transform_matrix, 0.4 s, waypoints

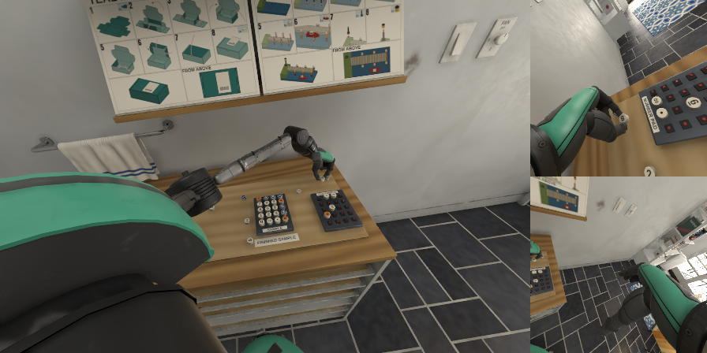R 482 -72 1281, 0 0 -100, 100 0 0, 96, tips 15 -12 123, 21 106 124, 4 106 125, -13 107 122, -28 104 102. L 629 290 815, 0 1 -100, -87 50 0, 4, tips 15 -33 124, 15 -62 125, 7 -43 67, -9 -40 60, -21 -40 54. Base. Head 43 34. Camera 129 61 1284, 51 56 -65, 67 -73 -10
right matrix: 0.000 1.000 0.001 0.482 1.000 0.000 0.000 -0.072 0.000 0.001 -1.000 1.281; gripper: 0.096; thumb: 0.015 -0.012 0.123; index: 0.021 0.106 0.124; middle: 0.004 0.106 0.125; ring: -0.013 0.107 0.122; little: -0.028 0.104 0.102
left matrix: -0.495 -0.869 0.001 0.629 -0.869 0.495 0.010 0.290 -0.010 0.004 -1.000 0.815; gripper: 0.004; thumb: 0.015 -0.033 0.124; index: 0.015 -0.062 0.125; middle: 0.007 -0.043 0.067; ring: -0.009 -0.040 0.060; little: -0.021 -0.040 0.054
base: 0.000 0.000 0.000
head: 0.750 0.601

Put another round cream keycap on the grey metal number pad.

right matrix: 0.000 1.000 0.001 0.482 1.000 0.000 0.000 -0.073 0.000 0.001 -1.000 1.281
left matrix: 0.166 -0.986 0.002 0.583 -0.986 -0.166 0.004 0.219 -0.004 -0.002 -1.000 0.823; gripper: 0.000; thumb: 0.016 -0.043 0.121; index: 0.016 -0.052 0.122; middle: 0.007 -0.045 0.063; ring: -0.010 -0.042 0.057; little: -0.021 -0.041 0.051
